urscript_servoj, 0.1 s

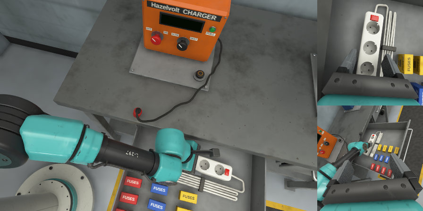R joints -14 6 126 72 -25 118, 521 -217 1114, 84 -1 -54, -17 -96 -24, 94. L joints -22 80 54 -10 17 164, 849 -146 779, 48 -43 -77, -67 -74 0, 66. Camera 667 -132 1451, 20 34 -92, 91 -41 4
servoj([-0.2520, 0.1011, 2.1939, 1.2560, -0.4334, 2.0533]) # right
rq_move(0) # right
servoj([-0.3907, 1.3886, 0.9495, -0.1767, 0.2913, 2.8611]) # left
rq_move(76) # left

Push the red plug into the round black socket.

servoj([-0.4114, 1.3246, 0.9819, -0.1905, 0.3263, 2.8906]) # left
